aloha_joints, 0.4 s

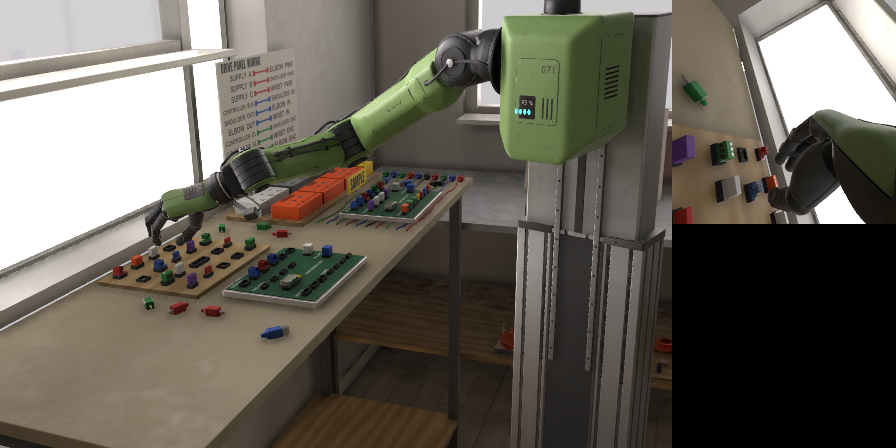R joints -2 57 99 -65 38, 483 -586 81, 3 -57 -82, 86 -40 31, 28, tips 15 25 124, 23 68 125, 6 68 125, -10 40 66. Torso joints 759. Base. Camera 1311 617 545, -70 -65 -30, -67 74 -4
[-0.027, 0.996, 1.721, -1.131, 0.670, 0.29, 0.015, 0.025, 0.124, 0.023, 0.068, 0.125, 0.006, 0.068, 0.125, -0.010, 0.040, 0.066, 0.759, 0.000, 0.000, 0.000]

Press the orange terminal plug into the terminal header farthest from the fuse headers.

[0.297, 0.872, 1.450, -1.358, 0.684, 0.29, 0.015, 0.026, 0.124, 0.023, 0.068, 0.125, 0.006, 0.068, 0.125, -0.010, 0.040, 0.066, 0.759, 0.000, 0.000, 0.000]
